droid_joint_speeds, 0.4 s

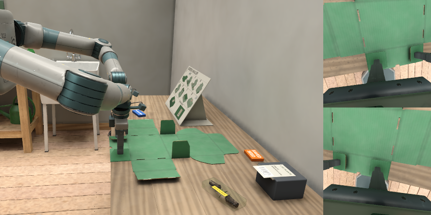R joints 76 36 -100 109 76 -68 75, 539 -114 25, 0 16 -99, 1 -99 -16, 0. L joints 80 27 -105 106 -104 65 -98, 538 54 25, 0 -16 -99, 1 -99 16, 0. Torso joints 746. Base. Camera 483 -1150 542, 20 93 -30, 98 -19 5

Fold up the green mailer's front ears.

[0.00, 0.00, -0.01, -0.01, 0.00, 0.01, -0.01, 1.00, -0.01, 0.01, 0.00, 0.00, -0.01, -0.02, -0.01, 1.00, -0.001, 0.000, 0.000, 0.000]
